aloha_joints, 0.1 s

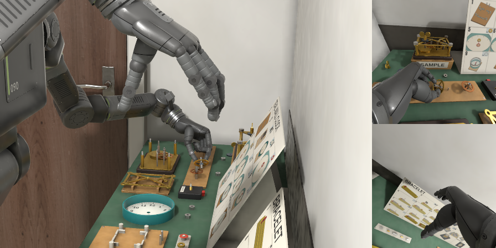R joints 77 69 -37 109 -104 99 -149, 429 -371 434, 0 0 -100, 100 0 0, 96, tips 15 -12 123, 21 106 124, 4 106 125, -13 107 122, -28 104 102. L joints 0 39 33 63 84 -70 -25, 384 543 35, 19 -62 -77, -97 -25 -3, 7, tips 15 -31 125, 15 -63 126, 7 -43 74, -10 -41 66, -21 -39 59. Torso joints 386. Base. Camera 540 -1077 621, -12 95 -28, 99 13 2
[0.000, 0.686, 0.583, 1.100, 1.468, -1.225, -0.438, 0.08, 0.015, -0.031, 0.125, 0.015, -0.063, 0.126, 0.007, -0.043, 0.074, -0.010, -0.041, 0.066, -0.021, -0.039, 0.059, 1.340, 1.203, -0.647, 1.905, -1.811, 1.736, -2.595, 1.00, 0.015, -0.012, 0.123, 0.021, 0.106, 0.124, 0.004, 0.106, 0.125, -0.013, 0.107, 0.122, -0.028, 0.104, 0.102, 0.386, 0.000, 0.000, 0.000]

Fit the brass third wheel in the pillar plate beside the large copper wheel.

[0.000, 0.686, 0.584, 1.100, 1.468, -1.225, -0.438, 0.00, 0.015, -0.037, 0.125, 0.015, -0.057, 0.126, 0.007, -0.043, 0.073, -0.010, -0.041, 0.065, -0.021, -0.039, 0.059, 1.340, 1.203, -0.647, 1.905, -1.811, 1.736, -2.595, 1.00, 0.015, -0.012, 0.123, 0.021, 0.106, 0.124, 0.004, 0.106, 0.125, -0.013, 0.107, 0.122, -0.028, 0.104, 0.102, 0.386, 0.000, 0.000, 0.000]
